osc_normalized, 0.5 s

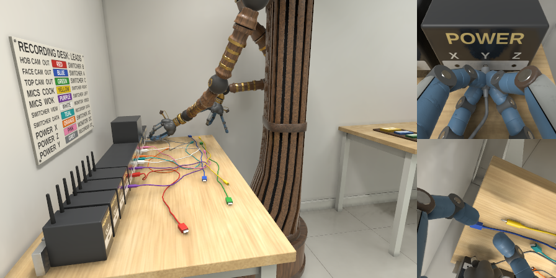R 350 -295 81, 42 0 -91, 18 98 9, 33, tips 0 -26 162, 146 0 158, 0 26 163, -146 0 157. L 724 -119 43, 86 19 -47, 47 -62 62, 7, tips 0 10 176, 11 -1 175, 2 -16 179, -15 2 178. Base. Camera 222 1488 436, 7 -97 -25, -100 -6 -3

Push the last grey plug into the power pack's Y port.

[0.002, 0.000, -0.001, 0.000, 0.000, 0.000, 0.67, 0.000, 0.000, 0.000, 0.000, 0.000, 0.000, 0.000, 0.000, 0.000, 0.000, 0.000, 0.000, -0.041, -0.010, 0.017, 0.000, 0.000, 0.000, 1.00, 0.000, -0.017, -0.011, -0.020, -0.001, -0.017, -0.002, 0.023, -0.018, 0.022, 0.001, -0.017, -0.002, 0.000, 0.000]
